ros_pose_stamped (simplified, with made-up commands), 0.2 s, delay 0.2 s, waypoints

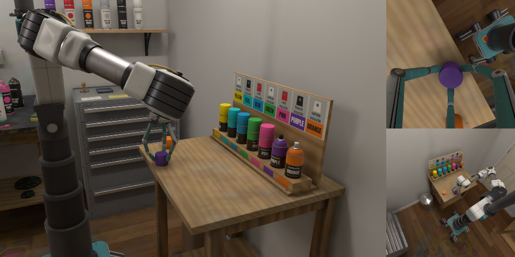R 363 -116 879, 0 0 -100, -49 87 0, 44, tips 0 -29 198, 25 14 199, -25 15 199. Base. Camera 50 -1131 1364, 38 87 -33, 92 -40 1
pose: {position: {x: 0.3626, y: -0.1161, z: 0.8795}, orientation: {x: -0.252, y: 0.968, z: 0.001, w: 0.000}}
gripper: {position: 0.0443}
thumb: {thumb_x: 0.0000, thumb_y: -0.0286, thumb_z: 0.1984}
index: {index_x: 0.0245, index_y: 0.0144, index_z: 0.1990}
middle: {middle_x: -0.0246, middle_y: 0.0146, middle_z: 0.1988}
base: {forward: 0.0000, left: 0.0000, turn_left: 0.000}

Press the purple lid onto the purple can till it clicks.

pose: {position: {x: 0.4219, y: -0.1600, z: 0.9159}, orientation: {x: -0.252, y: 0.968, z: 0.001, w: -0.003}}
gripper: {position: 0.0301}
thumb: {thumb_x: 0.0000, thumb_y: -0.0142, thumb_z: 0.1952}
index: {index_x: 0.0039, index_y: 0.0027, index_z: 0.1925}
middle: {middle_x: -0.0050, middle_y: 0.0030, middle_z: 0.1923}
base: {forward: 0.0000, left: 0.0001, turn_left: 0.000}
